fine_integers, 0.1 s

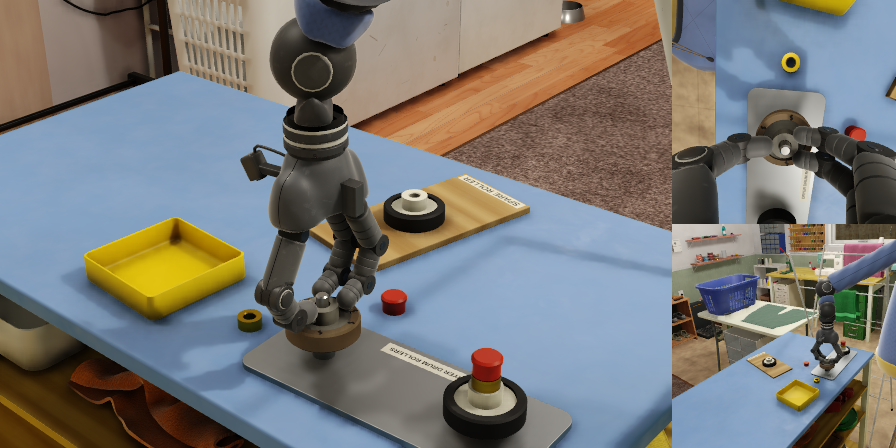R 631 -324 60, 1 0 -100, 98 18 1, 22, tips 0 -24 158, 15 20 160, -15 21 160. Base. Camera 21 -1044 654, 58 66 -47, 74 -67 -2
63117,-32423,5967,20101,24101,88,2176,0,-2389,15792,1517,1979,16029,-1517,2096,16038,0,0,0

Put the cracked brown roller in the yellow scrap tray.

63041,-32405,9319,20122,24107,80,676,0,-1996,15562,1517,1506,15747,-1517,1537,15825,-5,-4,1
